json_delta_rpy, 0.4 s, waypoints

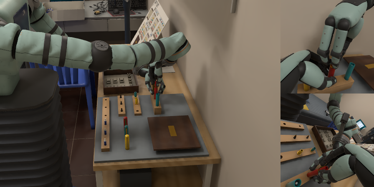R 552 -8 110, 0 0 -100, -48 88 0, 8, tips 13 29 105, 20 49 106, 6 50 106. L 552 -5 66, 0 -82 -57, -100 1 0, 12, tips 13 -28 104, 20 -53 105, 5 -52 105. Base. Camera 391 -1082 661, 8 87 -48, 100 -9 0

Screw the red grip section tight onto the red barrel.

{"right": {"position": {"x": -0.2, "y": -2.0, "z": 0.0}, "rotation": {"roll": -0.4, "pitch": 0.0, "yaw": -29.7}, "grip": 0.00, "thumb": {"thumb_x": 1.0, "thumb_y": 10.8, "thumb_z": -2.9}, "index": {"index_x": -1.0, "index_y": -6.2, "index_z": -2.1}, "middle": {"middle_x": -0.5, "middle_y": -5.8, "middle_z": -1.9}}, "left": {"position": {"x": -0.5, "y": -0.4, "z": 0.8}, "rotation": {"roll": 0.1, "pitch": -0.2, "yaw": 0.1}, "grip": 0.13, "thumb": {"thumb_x": 0.0, "thumb_y": 1.5, "thumb_z": 0.1}, "index": {"index_x": 0.0, "index_y": 5.4, "index_z": 0.1}, "middle": {"middle_x": 0.0, "middle_y": 0.8, "middle_z": -0.1}}, "base": {"forward": 0.6, "left": 0.7, "turn_left": 0.0}}
